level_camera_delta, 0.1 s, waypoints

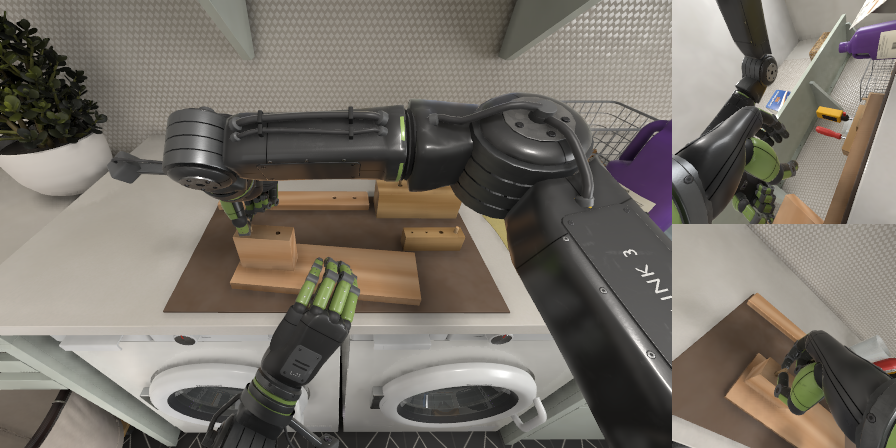R -147 325 365, 2 100 1, -3 -1 100, 0, tips 17 36 106, 19 54 108, 7 45 64, -10 41 58, -22 40 52. L -5 336 253, 14 4 99, -60 80 5, 38, tips 15 -20 124, 21 -73 125, 4 -73 125, -12 -74 122, -28 -76 109. Base. Head 0 41. Camera 438, 0 66 75, 100 0 0

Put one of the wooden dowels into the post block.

R500504500499500500500t501504498i501496498m500500501r500500500l501500501 L500500500500500501501t500501500i500500501m501500500r500500500l500500500 B500500500 E499500
